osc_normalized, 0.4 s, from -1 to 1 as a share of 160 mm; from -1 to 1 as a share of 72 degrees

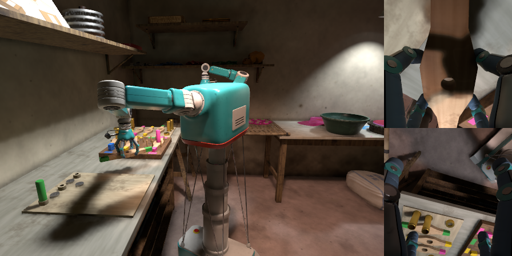R 339 -470 311, 0 0 -100, 0 100 0, 126, tips 0 -73 123, 72 0 123, 0 72 123, -72 0 123. L 324 370 101, -1 0 -100, 92 40 -1, 76, tips 0 45 123, 44 0 123, 0 -44 123, -45 0 123. Base. Camera -520 1079 499, 52 -82 -25, -84 -54 -1

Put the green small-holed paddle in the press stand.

[0.002, 0.000, -0.001, 0.000, 0.000, 0.000, -1.00, 0.000, 0.000, 0.000, 0.000, 0.000, 0.000, 0.000, 0.000, 0.000, 0.000, 0.000, 0.000, 0.288, -0.515, 0.065, 0.004, 0.003, 0.191, 0.03, 0.000, 0.009, 0.003, 0.000, 0.006, 0.000, 0.000, 0.000, 0.000, 0.000, 0.006, 0.000, 0.000, 0.000, 0.000]
